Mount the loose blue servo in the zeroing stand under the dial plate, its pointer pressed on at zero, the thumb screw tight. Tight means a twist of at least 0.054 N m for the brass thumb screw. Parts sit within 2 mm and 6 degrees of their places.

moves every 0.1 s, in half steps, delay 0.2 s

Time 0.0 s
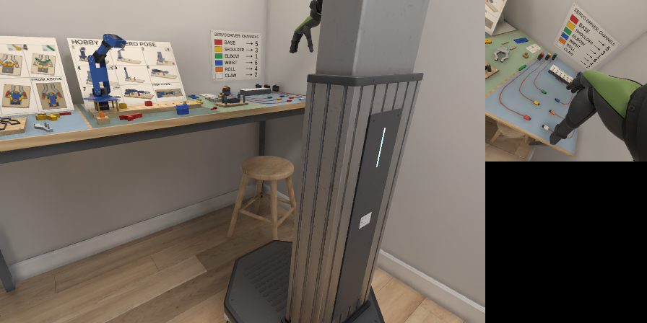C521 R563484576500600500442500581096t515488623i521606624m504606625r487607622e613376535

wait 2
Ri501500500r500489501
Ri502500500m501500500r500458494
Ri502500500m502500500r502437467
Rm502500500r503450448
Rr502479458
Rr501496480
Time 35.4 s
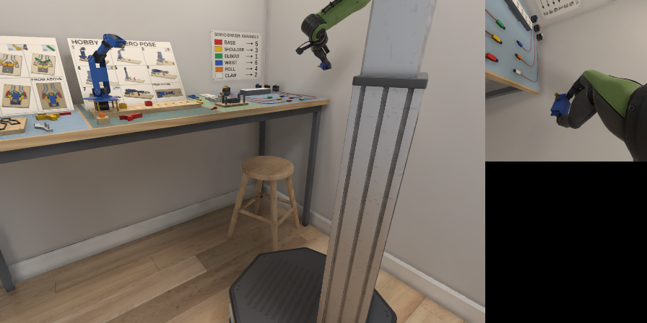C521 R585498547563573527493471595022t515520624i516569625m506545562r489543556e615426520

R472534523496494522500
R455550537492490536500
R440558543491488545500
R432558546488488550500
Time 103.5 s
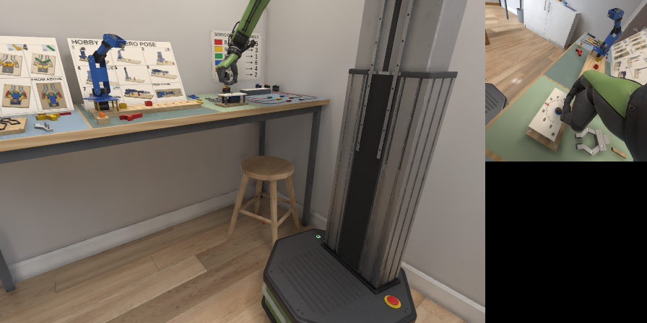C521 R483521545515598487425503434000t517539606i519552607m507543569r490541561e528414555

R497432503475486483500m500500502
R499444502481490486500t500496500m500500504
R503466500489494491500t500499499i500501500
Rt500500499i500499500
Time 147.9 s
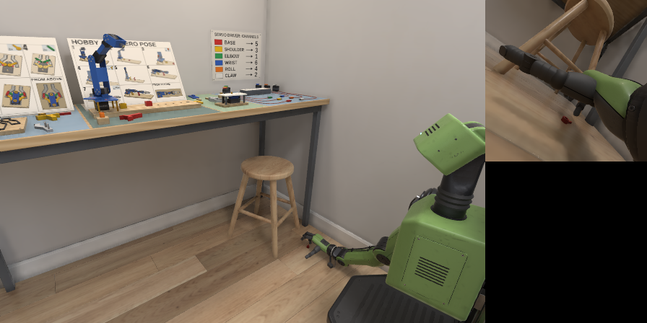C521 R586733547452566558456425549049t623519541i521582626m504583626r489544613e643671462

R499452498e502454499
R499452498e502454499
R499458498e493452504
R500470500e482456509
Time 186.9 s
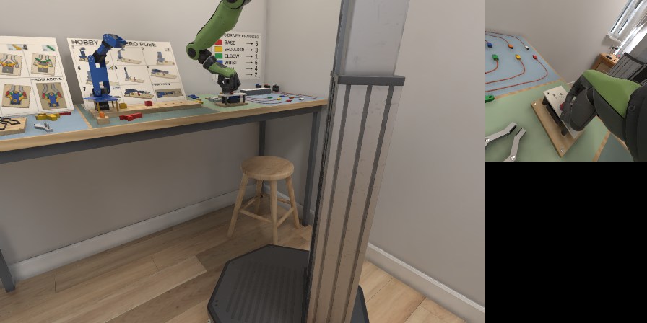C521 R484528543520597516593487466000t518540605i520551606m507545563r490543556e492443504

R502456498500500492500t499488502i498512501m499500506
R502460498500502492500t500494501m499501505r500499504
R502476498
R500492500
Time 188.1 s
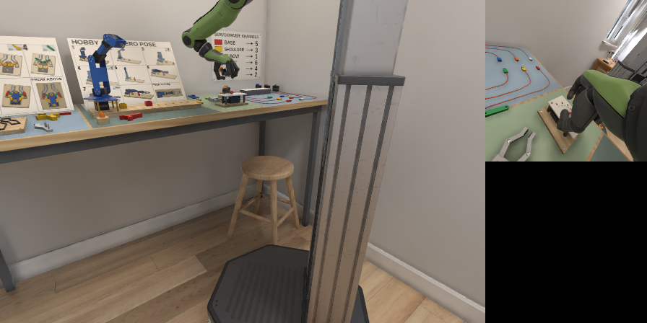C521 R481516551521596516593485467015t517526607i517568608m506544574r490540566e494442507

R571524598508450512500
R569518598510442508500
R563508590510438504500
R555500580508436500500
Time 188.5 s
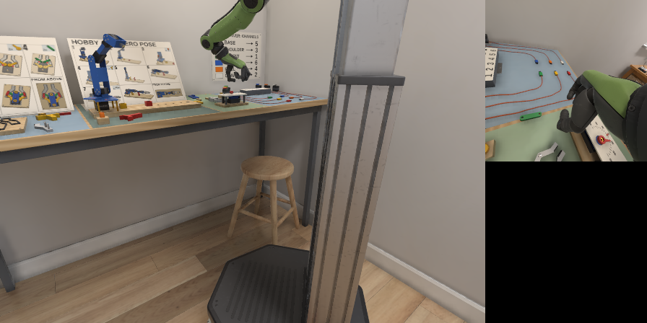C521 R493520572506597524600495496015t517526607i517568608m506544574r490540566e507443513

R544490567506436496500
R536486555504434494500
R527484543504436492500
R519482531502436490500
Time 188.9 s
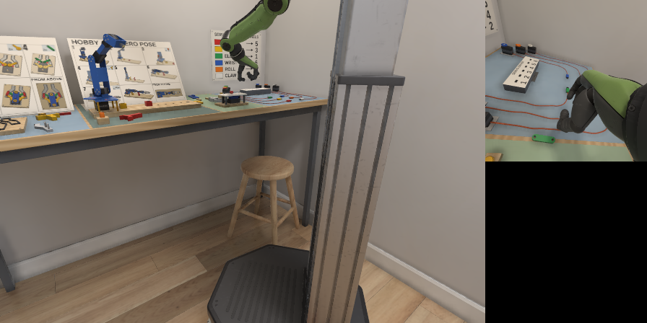C521 R503520589494596528592494540015t517526607i517568608m506544574r490540566e527444516

R509482518500436488500
R504484510500436486500
R500484498498438486500
R496486488498438486500
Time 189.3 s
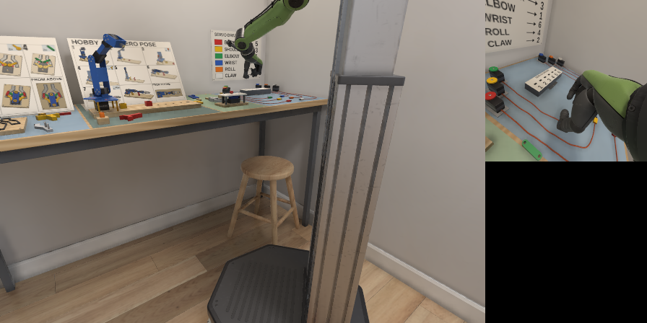C521 R506517594489596526564487576015t517526607i517568608m506544574r490540566e543440519

R495488478499438484500
R491492470497438484500
R491494460497438484500
R492496452494438486500
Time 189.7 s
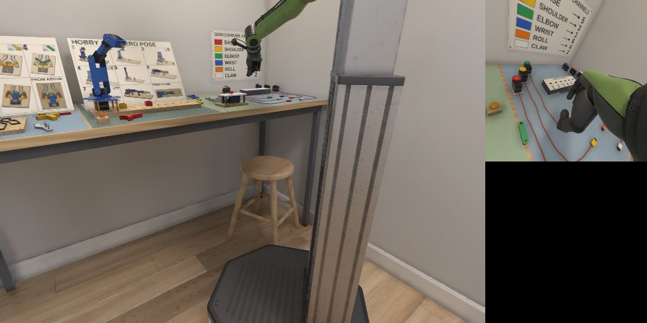C521 R506514591490598520523483596015t517526607i517568608m506544574r490540566e555433521

R492498440492438486500
R494500432492440486500
R497502422490440486500
R501502414488438488500
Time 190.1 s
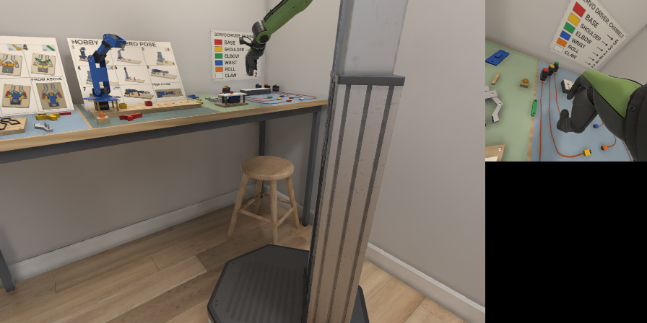C521 R504513580494599512477487596015t517526607i517568608m506544574r490540566e564424524

R505502406486438488500
R509500402486440488500
R511498412488450490500
R512496432488462494500
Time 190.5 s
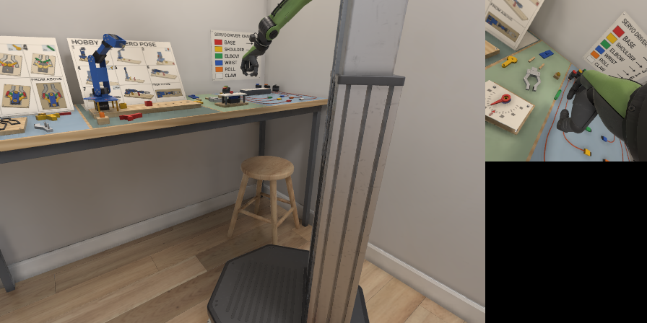C521 R504513562500600504438497578015t517526607i517568608m506544574r490540566e569415526

R507498462492480498500
R504500486
hold
R502498500500500500500
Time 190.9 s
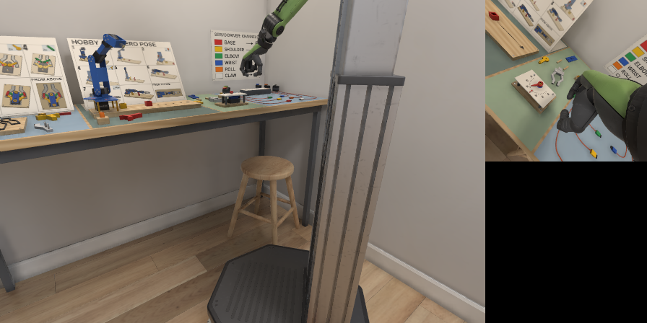C521 R506513550504600498422504562015t517526607i517568608m506544574r490540566e571408528

R500498500 B500500501
B500500511
R500498500500500500500 B500500529
R498498500 B500500546
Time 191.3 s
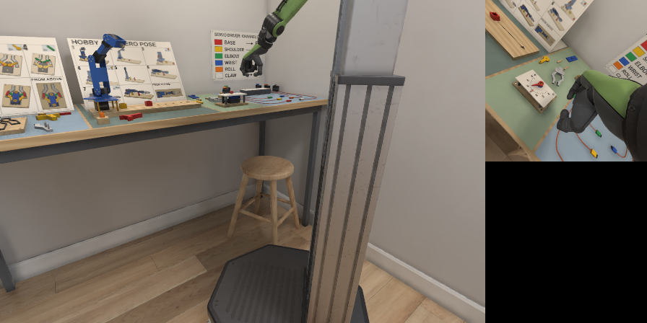C521 R506513550504600498421505562015t517526607i517568608m506544574r490540566e571408529

B500500552
R496500498 B500500545
B500500528
hold
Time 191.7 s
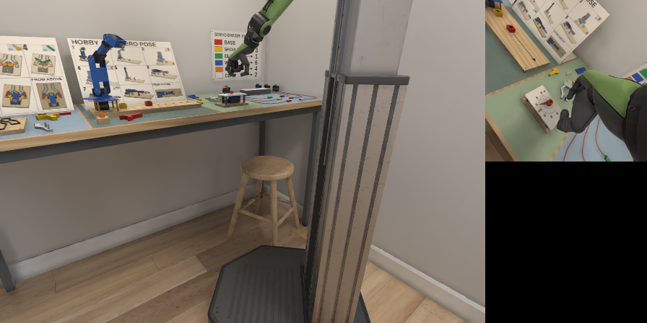C521 R489513546504600498414505551015t517526607i517568608m506544574r490540566e558408532

R506500501
hold
hold
hold
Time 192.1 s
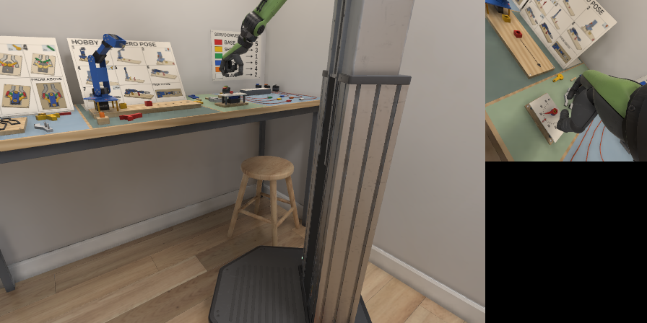C521 R485513544504600498413505549015t517526607i517568608m506544574r490540566e552408533

hold
hold
hold
R500514502501500504500
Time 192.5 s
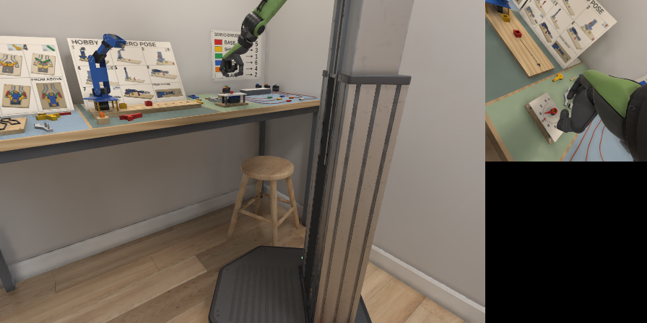C521 R485513544504600498413505549015t517526607i517568608m506544574r490540566e553408533

R498532502503500507500
R498550502504500511500
R498560502504498511500
R498558502504500509500
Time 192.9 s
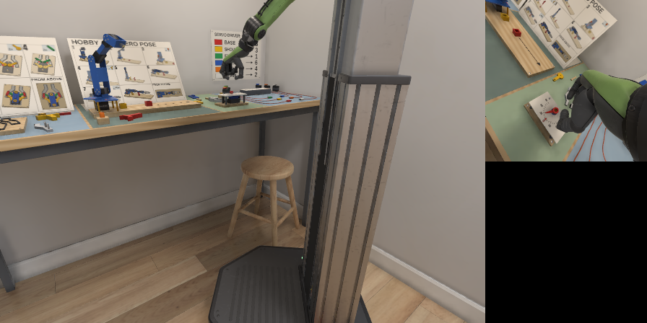C521 R485517545501600500413501549015t517526607i517568608m506544574r490540566e555413530

R496548499503500505500
R496536499504500503500
R498526500502500502500
R500514500
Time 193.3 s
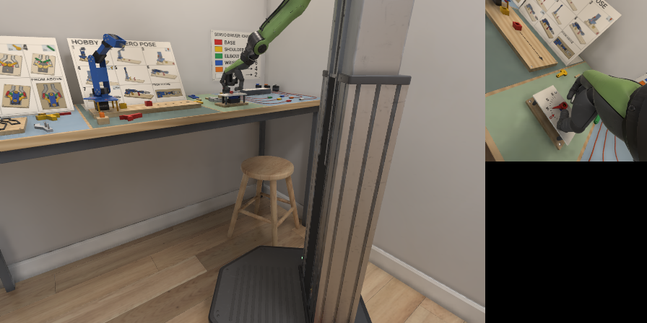C521 R485528545496600502413495548015t517526607i517568608m506544574r490540566e558428519

hold
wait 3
R498502502t500505500i500495500
R498504500
R498504500i501495499
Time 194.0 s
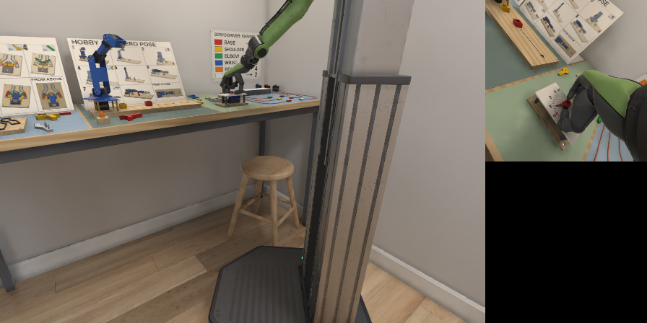C521 R485530545495600502413494548015t517526606i517568608m506544574r490540566e557431516

R498504500500500500500i501494500
hold
R498504502t500501501i500495500
Rt501502501i500501500
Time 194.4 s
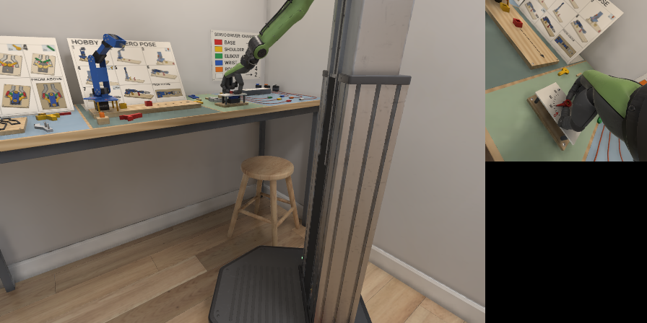C521 R485531545495600503413494548007t517531606i518562608m506544574r490540566e557432516

Rt501501501i500499500
Rt501505498i501493497m500500499r500500498
Rt502511494i503485492m501500497r500500497
Rt502517491i504482488r500500497
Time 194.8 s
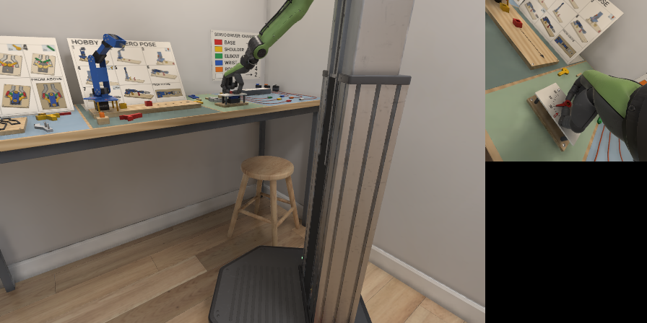C521 R484531545495600503413494548005t517532606i518561608m506544574r490540566e557432516

Rt502516492i503484490m500500497r500500497
R500502498t502517492i503483490m500500497r500500497
Ri503483490m500500497r500500497
Rm500500497r500500497
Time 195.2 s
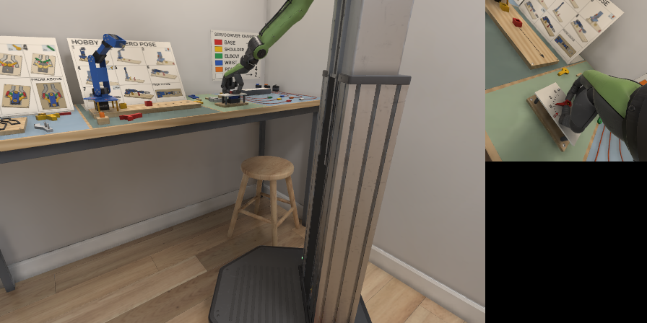C521 R484531545495600503413494548002t518534604i519557607m507544571r490540563e557432516

hold
Ri503482489m500500497r500501497
hold
Rt502515492i503484490m500500497
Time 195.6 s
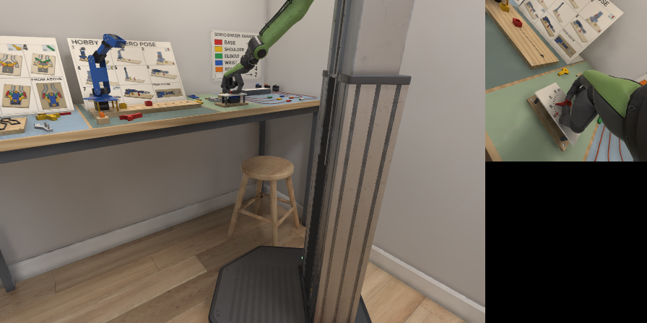C521 R484531545495600503413494548001t518535605i519558607m506544567r490540559e557432516

R500502500t501512494i502486492r500501499
R500500500t501510495i502488494m500501498
R500498500t501509496i502489495r500501499
R500496500t501508496i501490495r500501499
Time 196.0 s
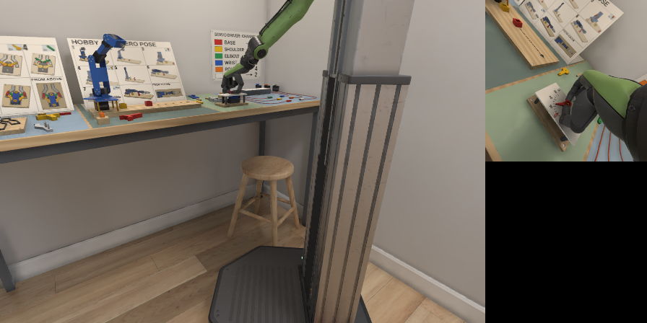C521 R484531545495600503413494548001t518535605i519558607m506544564r490541557e557432516

R500494500t501506498i502492496
Rt501505498
R500496498
Rt500506497
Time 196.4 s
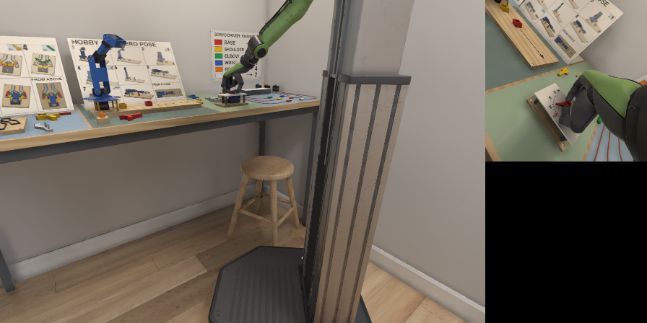C521 R484530545495600503413494548003t518534606i518558608m506545563r490543556e557431516

hold
R500500500
hold
R500494500500500500500
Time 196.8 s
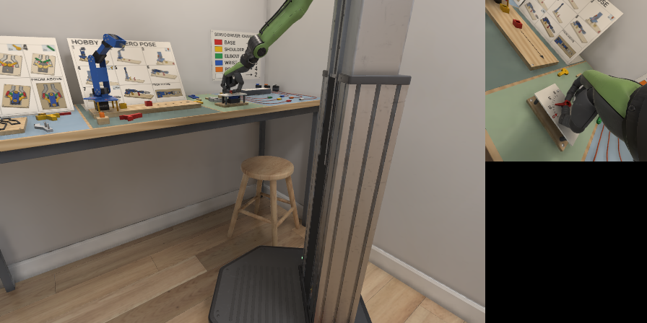C521 R484530545495600502413495548003t518534606i519558608m506545563r490543556e557431517

R500488500
R500482500498500498500
R500478500
R500476500
